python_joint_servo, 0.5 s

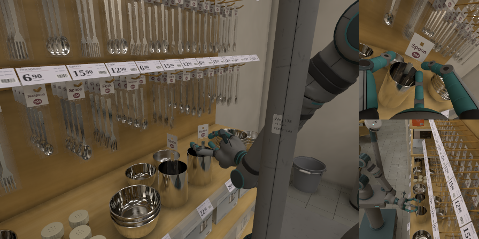R joints -77 -23 72 106 9 -63 86, 253 535 196, 36 93 -4, 93 -36 0, 54, tips 0 -77 179, 15 9 179, -15 9 179. Camera -432 88 552, 71 63 -31, 66 -75 -1
arm.servo_j([-1.346, -0.401, 1.264, 1.848, 0.163, -1.107, 1.503])
arm.gripper.move(0.054)
arm.move_thumb(0.000, -0.077, 0.179)
arm.move_index(0.015, 0.009, 0.179)
arm.move_middle(-0.015, 0.009, 0.179)

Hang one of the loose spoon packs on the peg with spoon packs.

arm.servo_j([-1.346, -0.402, 1.263, 1.849, 0.163, -1.105, 1.503])
arm.gripper.move(0.041)
arm.move_thumb(0.000, -0.056, 0.180)
arm.move_index(0.014, 0.009, 0.179)
arm.move_middle(-0.015, 0.009, 0.178)
